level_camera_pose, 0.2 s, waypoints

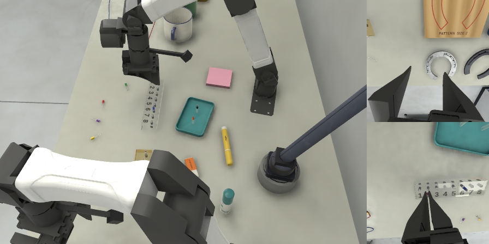R -79 753 726, -2 100 0, 5 0 -100, 5. L -210 693 237, -2 100 0, -26 -1 -97, 75. Camera 806, 0 80 60, 100 0 0
R480688432498600500505500400005 L448673309498600500474499403075

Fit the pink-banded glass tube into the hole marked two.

R480689432498600500505500400003
